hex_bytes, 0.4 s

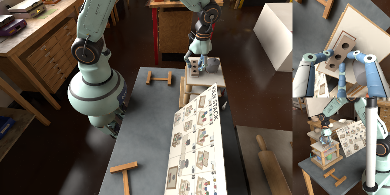R 211 489 606, 0 100 0, 98 0 -17, 37, tips 0 -30 147, 19 15 144, -20 15 144. Base. Camera 705, -7 76 65, 100 9 0

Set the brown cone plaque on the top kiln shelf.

81F7E385183E7E3801D83800800800800800800800800800800800800
